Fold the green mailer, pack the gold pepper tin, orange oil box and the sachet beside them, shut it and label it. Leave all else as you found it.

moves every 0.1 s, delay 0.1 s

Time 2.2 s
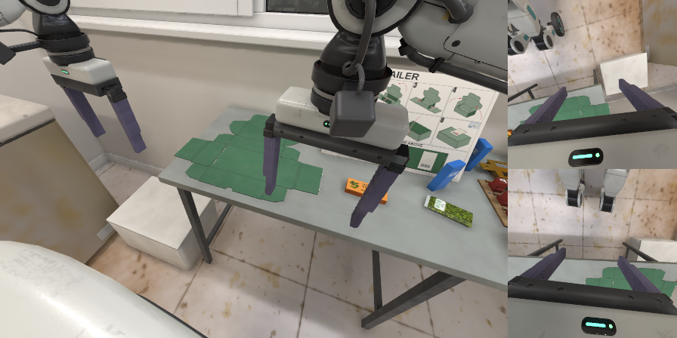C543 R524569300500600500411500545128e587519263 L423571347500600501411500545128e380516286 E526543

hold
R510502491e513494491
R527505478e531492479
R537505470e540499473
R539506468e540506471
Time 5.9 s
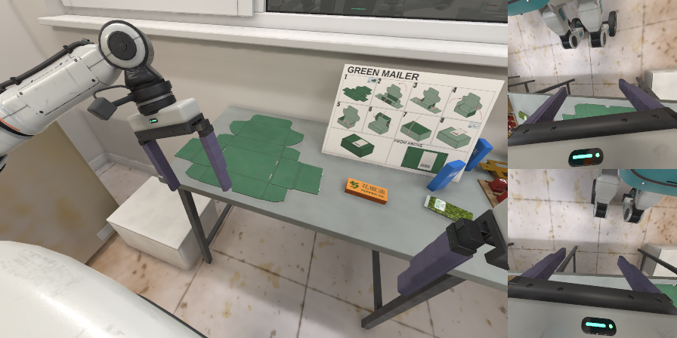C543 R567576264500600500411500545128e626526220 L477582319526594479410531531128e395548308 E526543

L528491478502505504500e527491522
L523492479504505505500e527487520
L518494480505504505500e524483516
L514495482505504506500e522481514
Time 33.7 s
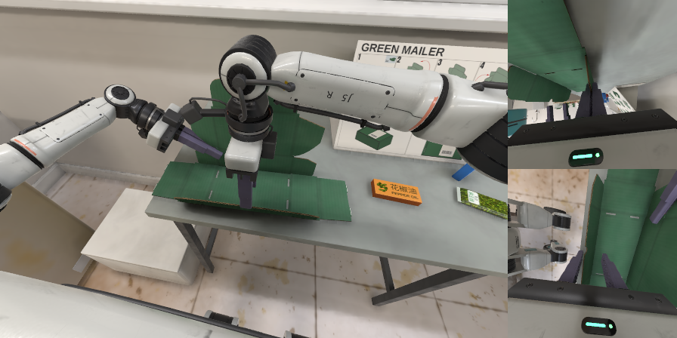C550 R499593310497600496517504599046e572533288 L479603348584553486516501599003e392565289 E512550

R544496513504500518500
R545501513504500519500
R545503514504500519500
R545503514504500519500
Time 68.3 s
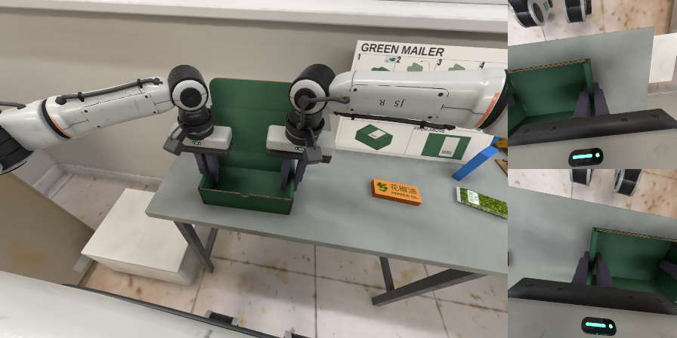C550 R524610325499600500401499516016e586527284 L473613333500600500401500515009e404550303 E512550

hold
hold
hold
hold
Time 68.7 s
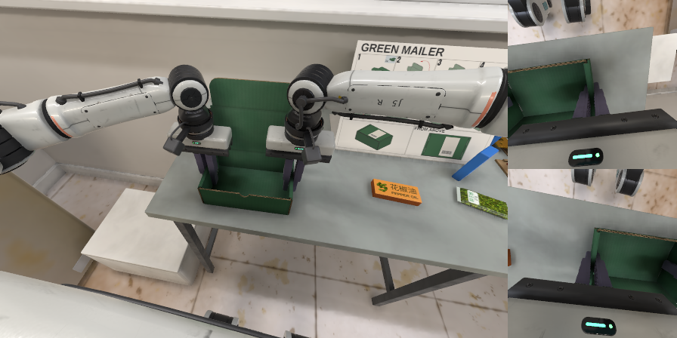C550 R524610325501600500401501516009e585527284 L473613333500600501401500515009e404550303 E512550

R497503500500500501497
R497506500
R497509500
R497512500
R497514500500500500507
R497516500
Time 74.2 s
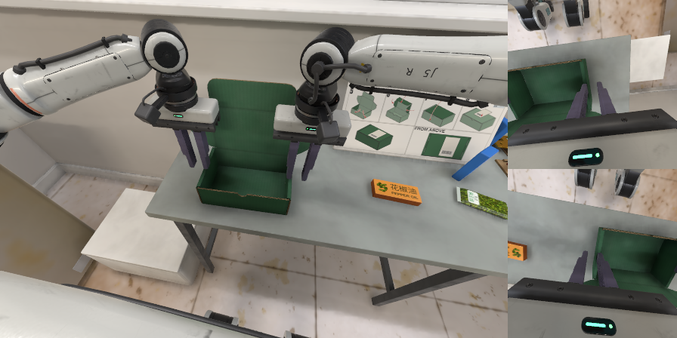C550 R527598324500600501401500516024e588521282 L468597334500600501401500516024e400543302 E512550

R501511500 L499513500
R501508500 L499510500
R501495500 L499496500
R501481500 L499483500
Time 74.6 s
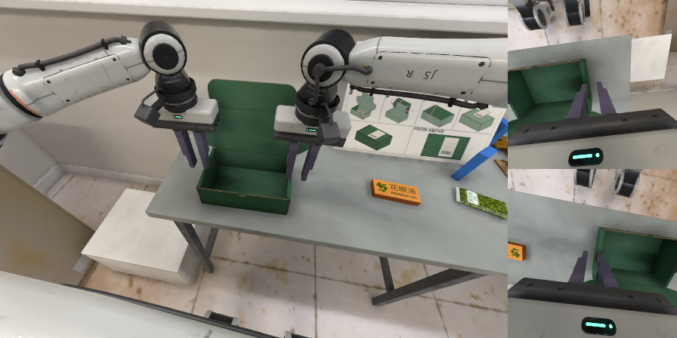C550 R527598325499600501401499516024e589522282 L468597334501600501401501516024e400543302 E512550

R500481500 L500481500
R500491499
L501499500
R500500500
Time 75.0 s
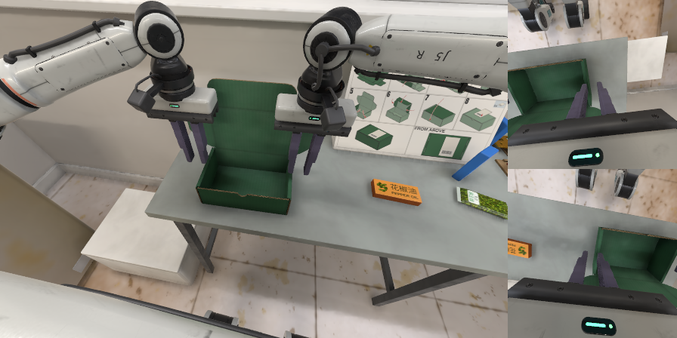C550 R527592324500600500401500516024e589519281 L468592333500600500401500516024e401541302 E512550

E498500
E483498
E454493
E420487
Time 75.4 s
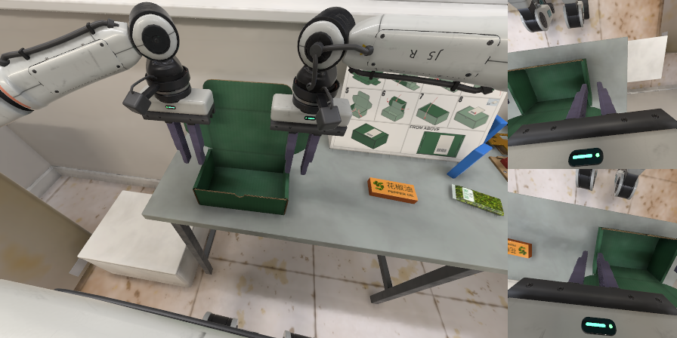C550 R523592325500600500401500512024e586519284 L464592332500600500401500512024e398541298 E510550

E391482
E374480
E373480
E387482
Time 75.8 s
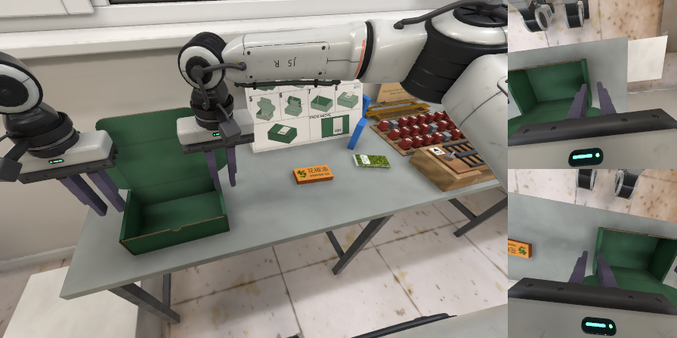C546 R477594324500600500406500466024e552520316 L421594303500600500406500466024e378543243 E483545

E416487
hold
hold
hold
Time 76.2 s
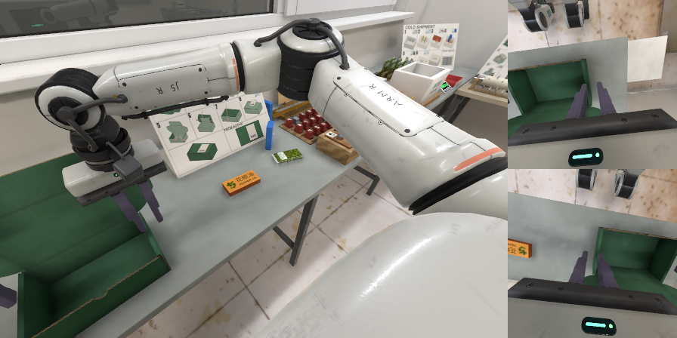C543 R446595309500600500424500436024e518522327 L400595270500600500424500435024e380544199 E463542

hold
hold
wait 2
R515493508500511500540 L486493484500510500500
R530487517500522500540 L472486468500520500500
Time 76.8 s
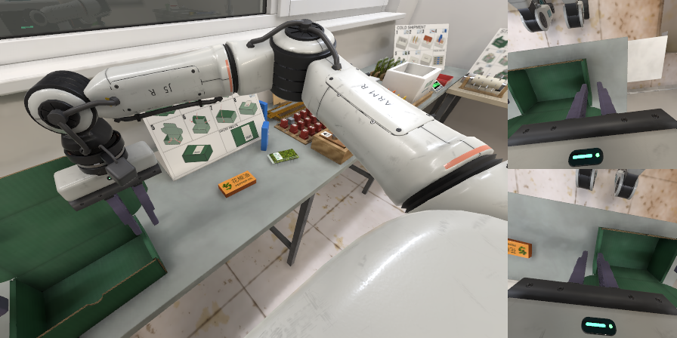C542 R445595308500600500424500435024e517522328 L400595269500600500425500434024e380544198 E462542

R537490521500527500540 L468482462500522500500
R540498522499529500540 L469483462500522500500
R539500525499530500540 L469484463500523500500
R536500528500531499521e538496506 L471484466500522500500
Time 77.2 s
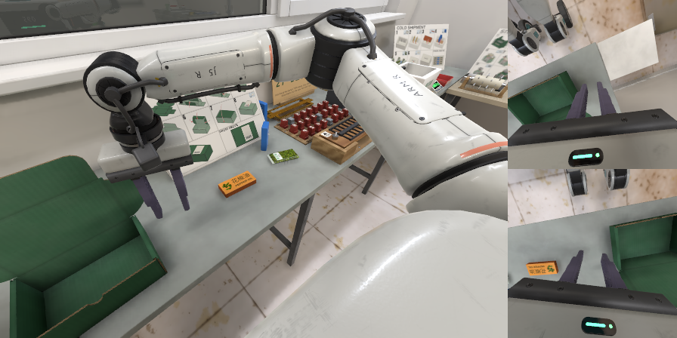C542 R460591317499600500405499468055e534519333 L386588254500600501408500461024e379541181 E462542

R533500535500534499500 L482490479499513500500
R531499542500537499500 L494497493499504500500
R528500547500537499500
R524499548500537500500
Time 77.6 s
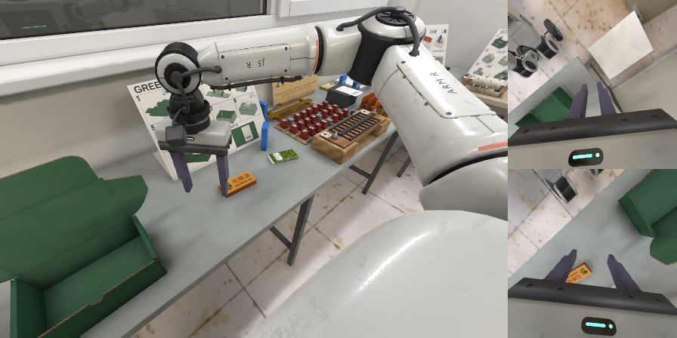C542 R475591332500600500402500521076e550519335 L378584244500600500402500482024e380540172 E462542

R523499549500537500500
R523503548500536499500e512501499
R518517538500529499500
R512527526501520500500
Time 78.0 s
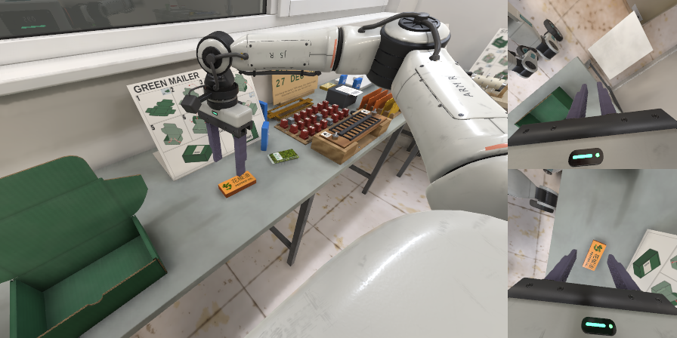C542 R486592354500600499429501570076e559520335 L378584244500600500402500481024e380540172 E462542

R506521514501510500500
R502508504
hold
hold
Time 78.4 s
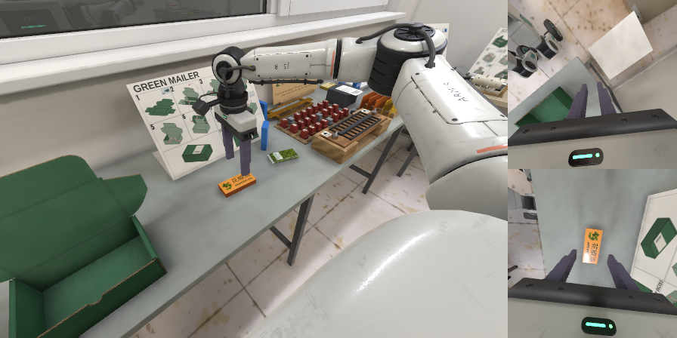C542 R489599361500600499444500583076e560524336 L378583244500600500402500481024e380540172 E462542

R498515498
R496530497
R497532497
R498526498500501500500
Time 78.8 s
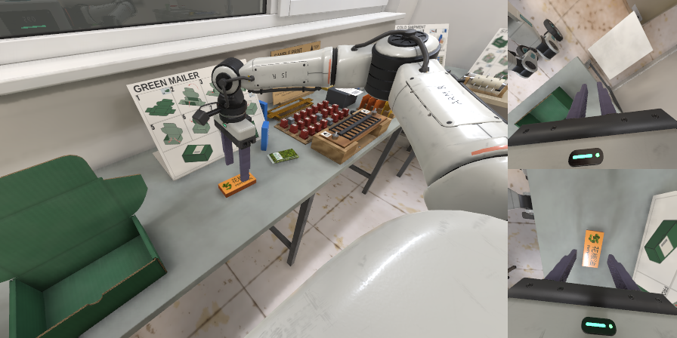C542 R488606360500600500443500582076e559526337 L378583244500600500402500481024e380540173 E462542

R499524499
R499522500
R500513500
R500504500
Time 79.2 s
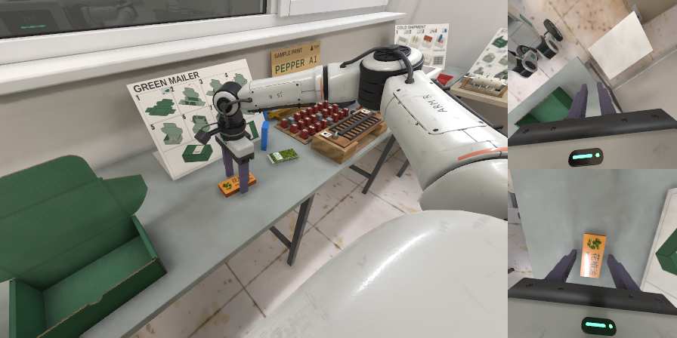C542 R488618359500600499444501583076e557531337 L378583244500600500402500481024e380540172 E462542

hold
hold
R500500500500500500462
hold
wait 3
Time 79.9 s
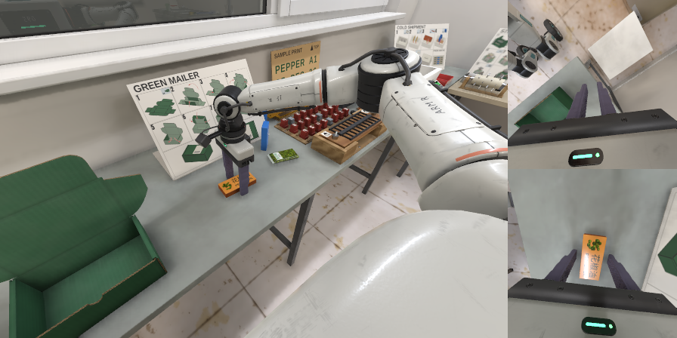C542 R488618359500600500444500583076e557531337 L378583244500600500402500481024e380540173 E462542

hold
hold
hold
R500487500
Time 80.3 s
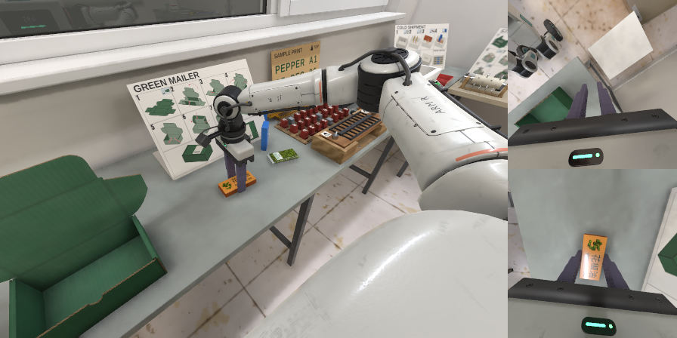C542 R488618359500600500444500583049e557531337 L378583244500600500402500481024e380540173 E462542

R500465500e506482497
R499449498500498500500 Le500497498
R497446493500494500500
R493457483500487500500
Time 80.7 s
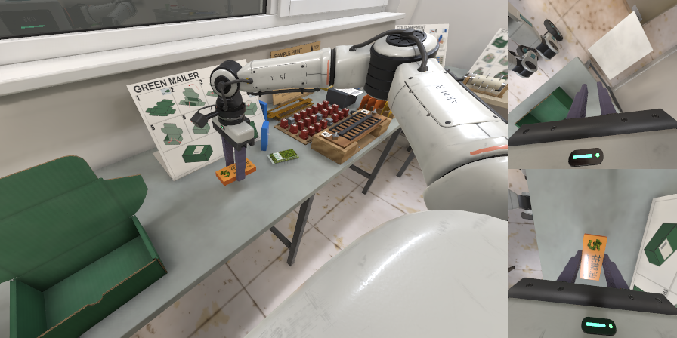C542 R487602359500600500442500581049e558525336 L378584244500600500402500481024e380540172 E462542

R488472471500478499500
R483485464500472499500
R482494462500470500500
R483500461499470500500
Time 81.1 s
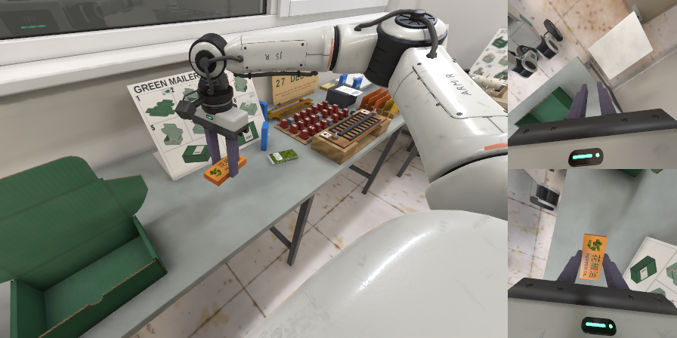C542 R482591346500600501417500556049e557520335 L378584244500600500402500481024e380540172 E462542

R482502461499470500500 L500500500
R479501461499469500500
R475501461500469500500e473495497
R469503462500471500500
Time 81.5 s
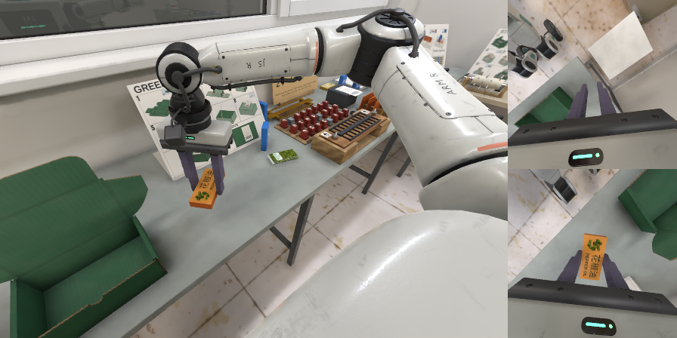C542 R473592328500600500401500512049e549519335 L378584244500600500402500481024e380539172 E462542

R463503464499474500500
R459504467499477500500
R456504469500478501500
R455504470500479501500
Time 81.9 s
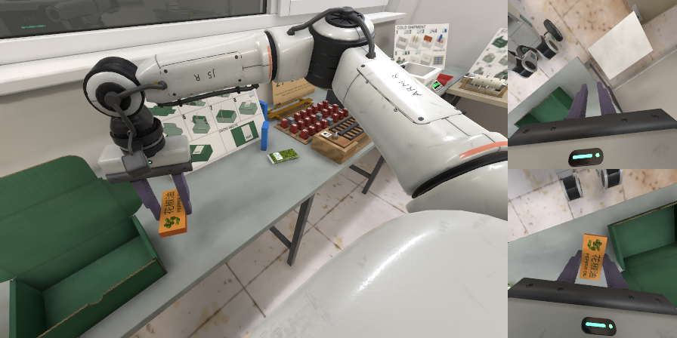C542 R456593313501600500404501472049e531519332 L378584244500600500402500481024e380539172 E462542

R455504471500480501500
R454505471500480501500e455504475
R454505471500479501500
R465503477500484501500
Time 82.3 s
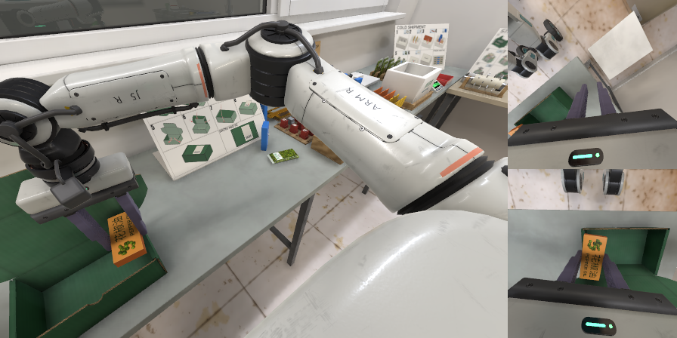C542 R433595298501600500420501440049e504522319 L378584244500600500402500481024e380539172 E462542

R484501490500493501500
hold
hold
hold
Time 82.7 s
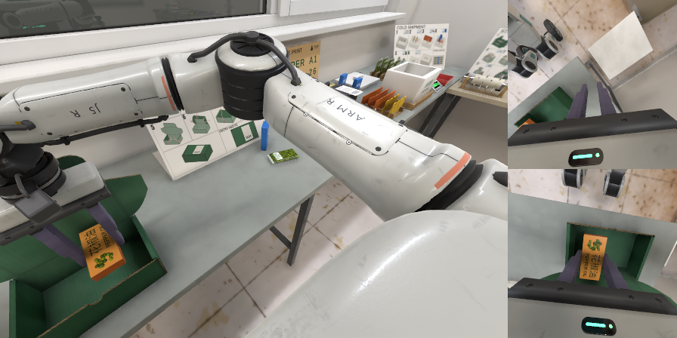C542 R429596295500600500424500435049e501523316 L378583244500600500402500481024e380539172 E462542

R498517499
R496533497500499500500
R497539498
R499537500
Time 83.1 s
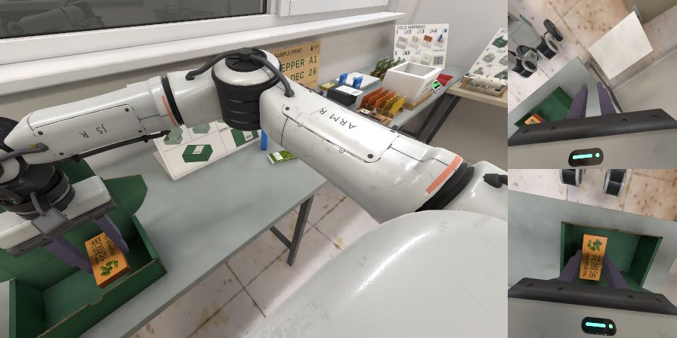C542 R428607294501600500425500434049e499529316 L378584244500600500402500481024e380539172 E462542

R500530500
R500521500
R501511500
hold
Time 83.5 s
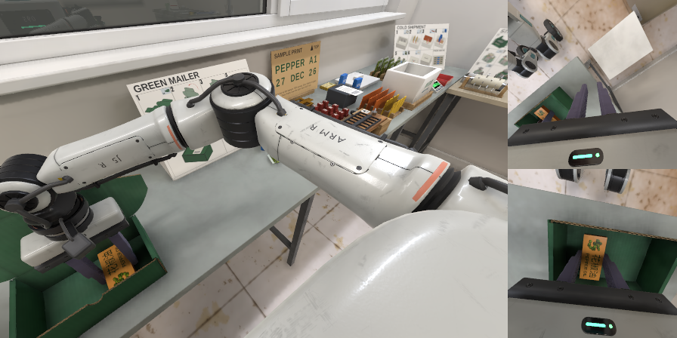C542 R428617294501600500425500434049e498534316 L378584244500600500402500481024e380539172 E462542

hold
hold
R499500500500500500513
hold
hold
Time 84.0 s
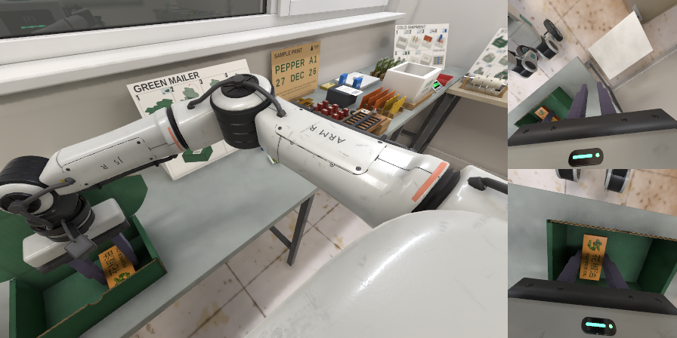C542 R428617294500600500425500434049e498535316 L378584244500600500402500481024e380539172 E462542

hold
hold
hold
R500492500
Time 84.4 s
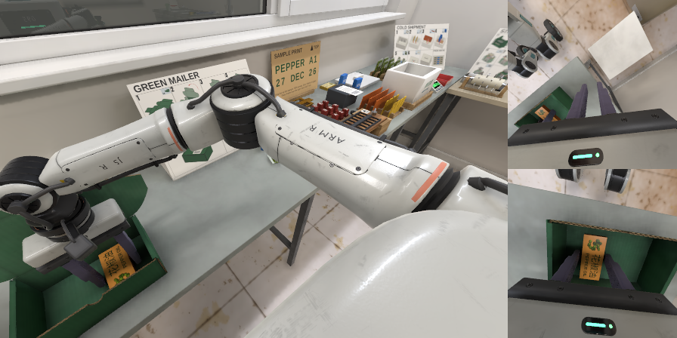C542 R428617294500600500425500434062e498535316 L378584244500600500402500481024e380539172 E462542

R500478500
R501463500
R501452500
R508453505500504500500
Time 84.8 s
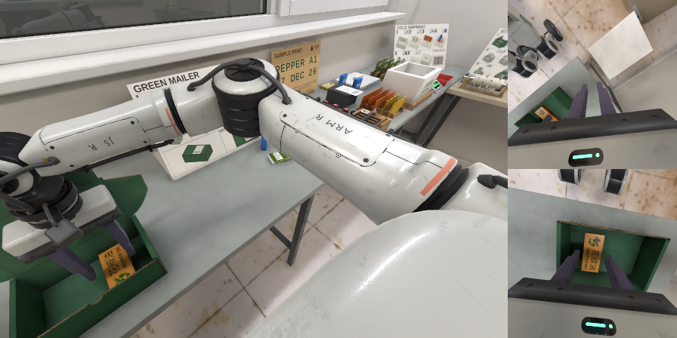C542 R428605294500600500425500434062e499530317 L378584244500600500402500481024e380539172 E462542

R521463515500512500500
R534477523500518500500e534480521
R542490528500522499500
R546499530500524499500
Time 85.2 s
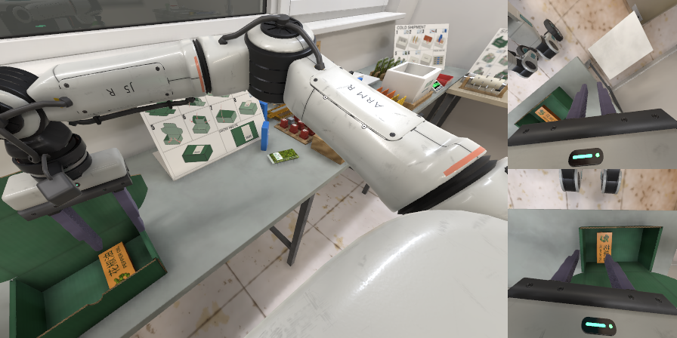C542 R439591302499600500413500451062e509520322 L378584244500600500402500481024e380540172 E462542

R547502531500525499500
R546501531499525499500
R546500531499525499500
R545500534500524499500
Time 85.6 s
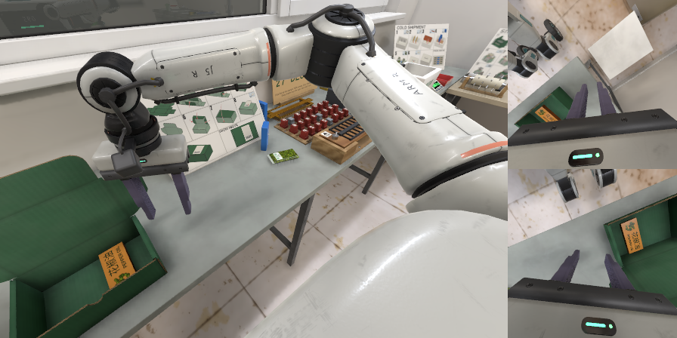C542 R459591315499600500401499487062e530518332 L378584244500600500402500481024e380539172 E462542

R542499537500523499500e545498506
R539497539500522499500
R537496540500521499500
R535495542500520499500
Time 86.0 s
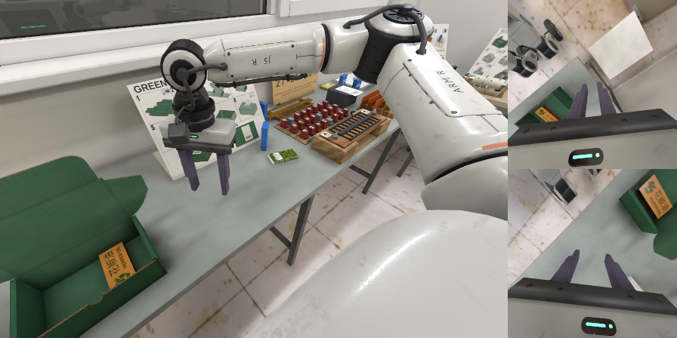C542 R480590334500600500403500526062e555519335 L378584244500600500402500481024e380540172 E462542

R534495543500520499500
R534495544500520500500
R535495544501520500500e524501496
R534495543501520499500e519501496
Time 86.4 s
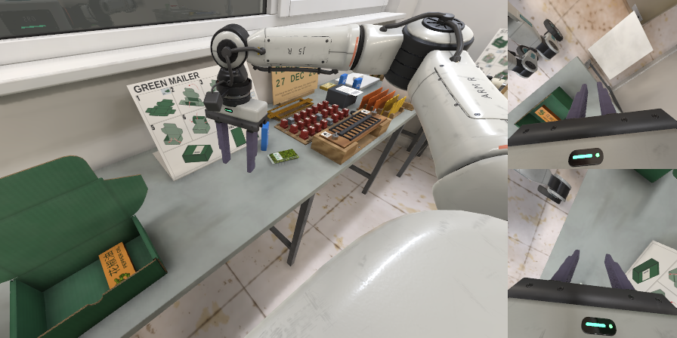C542 R493588351499600499414500551062e565521335 L378584244500600500402500481024e380539172 E462542

R534495543500520499500e516501496
R534495543500520499500
R534494543501520500500
R534495543501521500500
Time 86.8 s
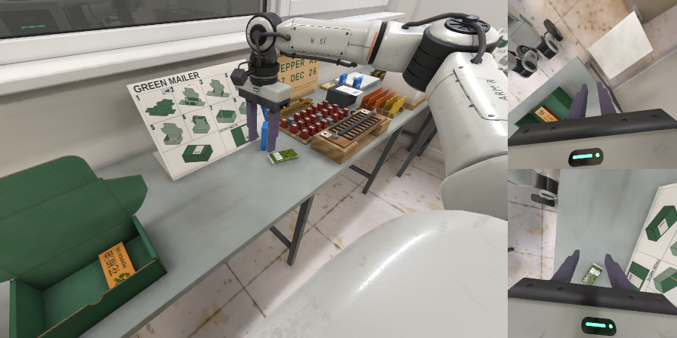C542 R509586370500600499434501575062e573521333 L378584244500600500402500481024e380539172 E462542

R534495543501521499500
R532500540501519499500
R528510536501516499500
R520513526501511500500
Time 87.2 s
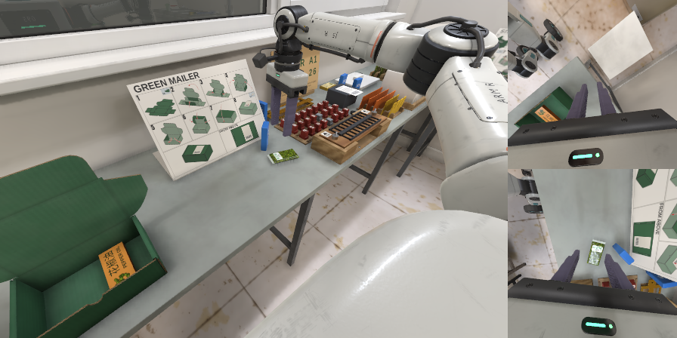C542 R523585389500600499460501592062e574523333 L378584244500600500402500481024e380539172 E462542

R508507512501505500500
R501501502
hold
hold
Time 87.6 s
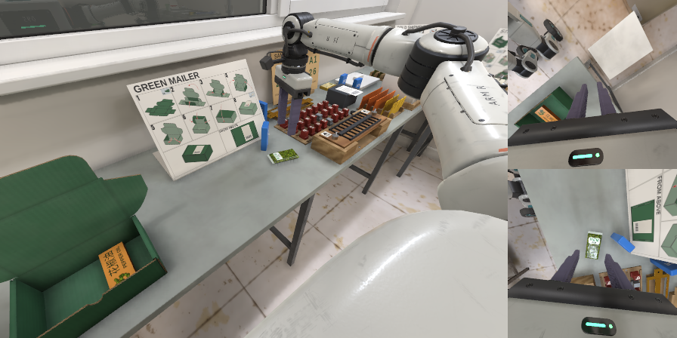C542 R527588393500600500467500594062e573524334 L378584244500600500402500481024e380539172 E462542

hold
hold
R499500500
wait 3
R500518502500500500516
R501535503
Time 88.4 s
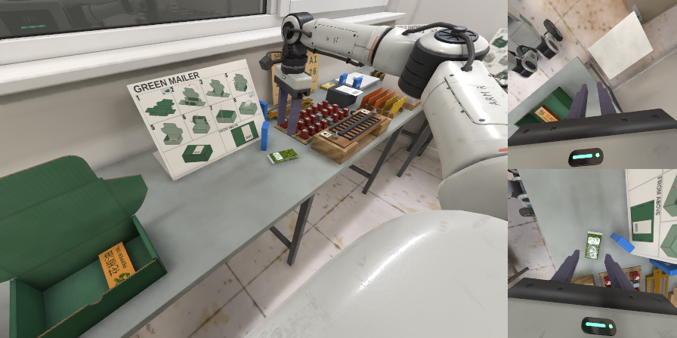C542 R527588393500600500467500594062e573524334 L378584244500600500402500481024e380539172 E462542

R502542502e500511502
R501539501
R500535500
R500531500
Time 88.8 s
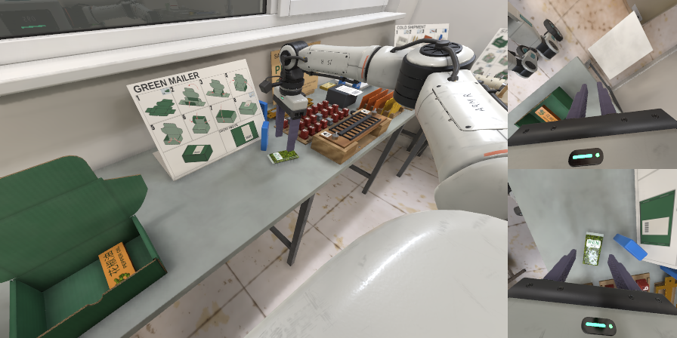C542 R527604394500600500467500594078e572529335 L378584244500600500402500481024e380539172 E462542

R500528500
R500524500
R500514500
R500504500
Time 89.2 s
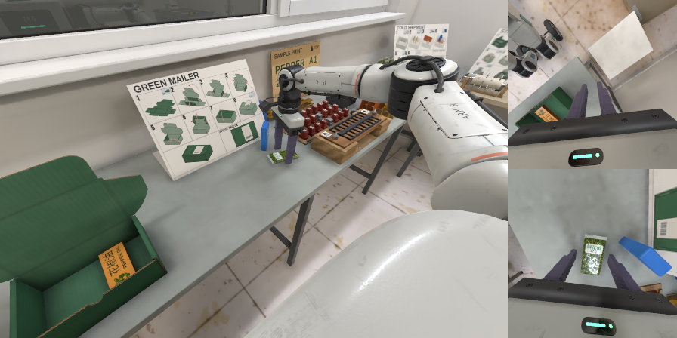C542 R527617394500600500467500594078e571534335 L378584244500600500402500481024e380539172 E462542

hold
hold
R500500500500500500462
hold
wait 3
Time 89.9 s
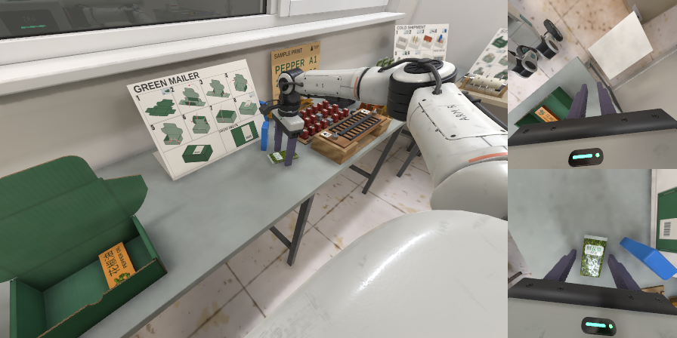C542 R527618394500600500467500594078e571535335 L378584244500600500402500481024e380539172 E462542

hold
hold
hold
R500496500
R500476500
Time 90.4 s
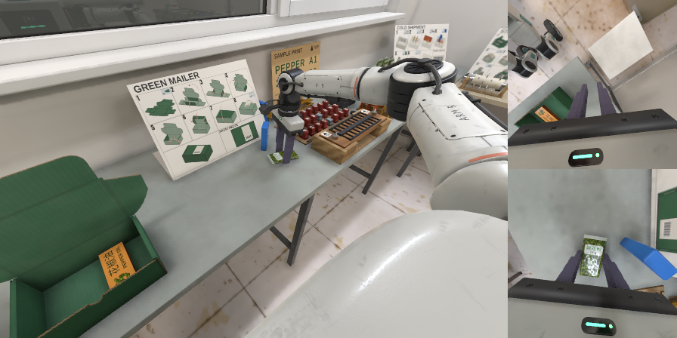C542 R527618394500600500467500594051e571535335 L378584244500600500402500481024e380539172 E462542

R499454500
R497446496500498500500
R492450489499495499500
R482464477499489499500
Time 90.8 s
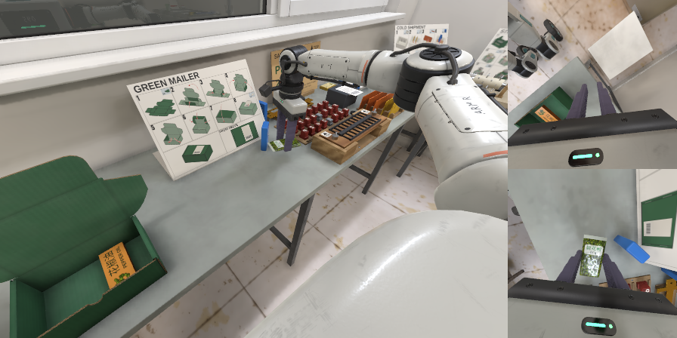C542 R527602394499600501466499594051e573529334 L378584244500600500402500481024e380539172 E462542

R472480465500484500500e504488497
R468492459500481500500e502491498
R466498457499480500500e499495499
R465500457499480500500
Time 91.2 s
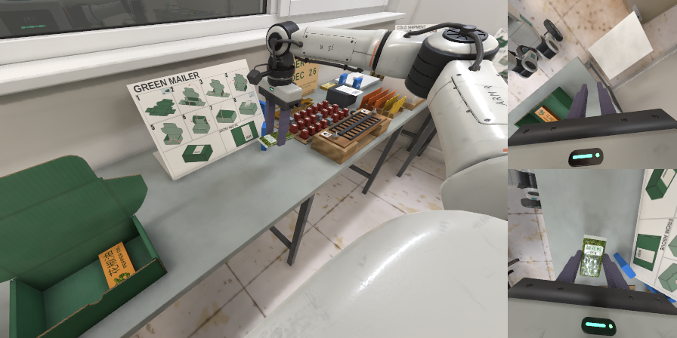C542 R516591380500600501446499584051e575524333 L378584244500600500402500481024e380539172 E462542

R465501457499480500500
R465501456499480500500
R465501456499480501500
R466501457499480501500e480494503
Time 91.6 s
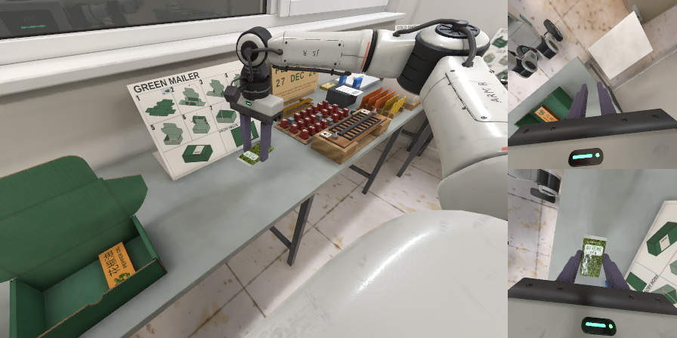C542 R500591361501600501422500563051e570522334 L378584244500600500402500481024e380539172 E462542

R466501457499480500500e475493503
R465500457499480500500e470495503
R465500457499480500500e469495502
R466501457499480500500e467494500
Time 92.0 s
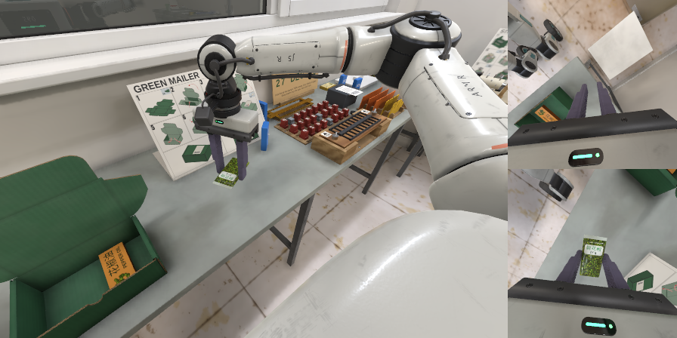C542 R485591341501600500407500536051e559520335 L378584244500600500402500481024e380539172 E462542

R464501458500480501500
R462501461500481501500
R460502463499481500500
R458502465499482500500
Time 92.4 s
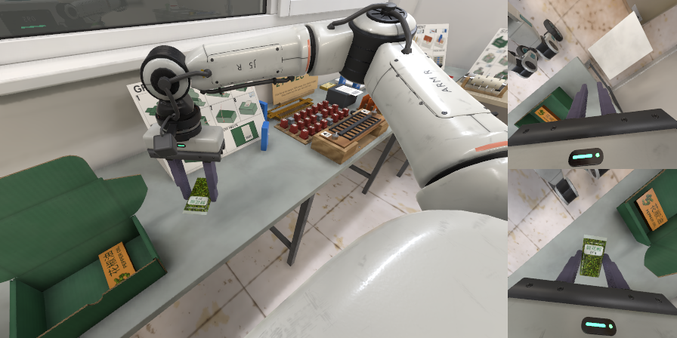C542 R469592323500600501400500506051e543518335 L378584244500600500402500481024e380539172 E462542

R456503467500483501500
R455503468500482501500e454501483
R455504469500482501500e453502479
R455503469500483501500e455504476
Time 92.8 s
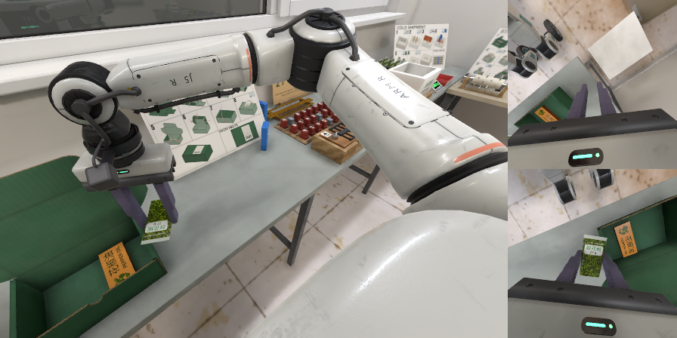C542 R450593308501600500402501478051e521519329 L378584244500600500402500481024e380539172 E462542

R455503469500483501500
R455503469500482501500
R455503469500482501500
R455503469501483502500
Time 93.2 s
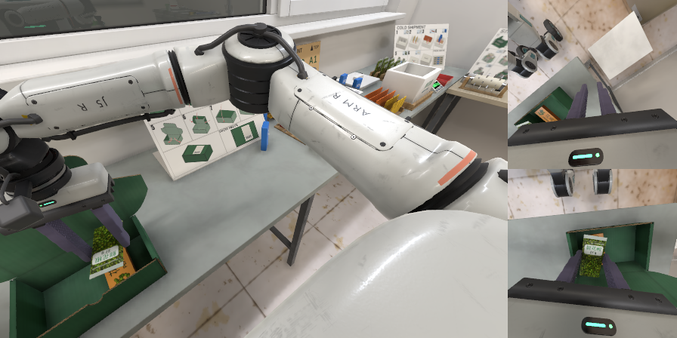C542 R430594293501600500412501453051e500522316 L378584244500600500402500481024e380539172 E462542

R458503471501484502500
R474502483500490501500
R491501496500497501500
hold
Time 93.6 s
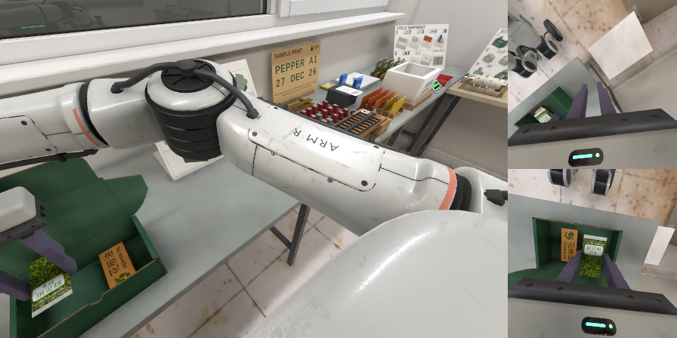C542 R413596281501600500425501434051e486526299 L378584244500600500402500481024e380539173 E462542

hold
hold
hold
hold
